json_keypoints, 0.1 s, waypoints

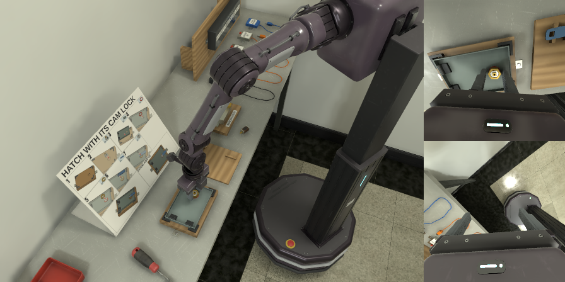R 374 -398 1038, 0 0 -100, -100 0 0, 110. L 119 608 901, 0 0 -100, 27 -96 0, 36. Base. Camera -464 971 2025, 51 -38 -78, -60 -80 1
{"right": {"points": [374.1, -398.0, 1158.2, 439.4, -397.7, 1038.3, 309.4, -397.9, 1038.0]}, "left": {"points": [118.5, 608.2, 1021.2, 126.3, 580.5, 901.4, 111.2, 634.9, 901.1]}, "base": [0.0, 0.0, 0.000]}

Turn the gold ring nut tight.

{"right": {"points": [373.9, -398.1, 1157.1, 439.3, -397.2, 1037.3, 309.3, -399.3, 1036.9]}, "left": {"points": [119.1, 607.7, 1020.0, 138.1, 586.7, 900.0, 99.7, 628.0, 900.0]}, "base": [0.0, -0.1, 0.000]}
